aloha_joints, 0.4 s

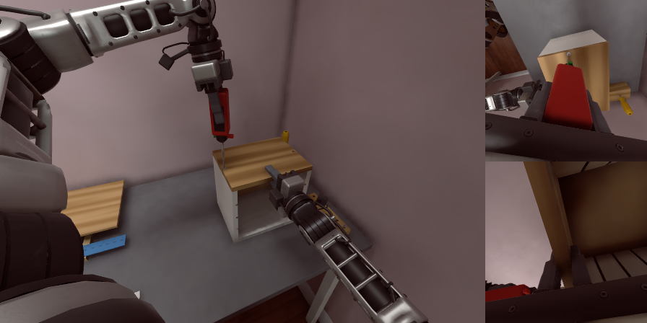R joints 47 -14 -69 52 13 6 -65, 520 289 993, 47 88 0, 0 0 -100, 15. L joints 136 67 -123 88 -68 93 143, 447 394 1166, 10 -14 -99, 82 57 1, 42. Torso joints 470. Base. Head 39 35. Camera 110 57 1360, 64 51 -58, 63 -78 0
[2.381, 1.165, -2.149, 1.537, -1.185, 1.618, 2.499, 0.38, 0.822, -0.236, -1.202, 0.901, 0.233, 0.099, -1.128, 0.13, 0.470, 0.000, 0.000, 0.000, 0.678, 0.613]

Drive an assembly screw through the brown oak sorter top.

[2.394, 1.151, -2.138, 1.522, -1.175, 1.642, 2.508, 0.29, 0.833, -0.235, -1.219, 0.888, 0.241, 0.114, -1.114, 0.00, 0.471, 0.000, 0.000, 0.001, 0.677, 0.613]
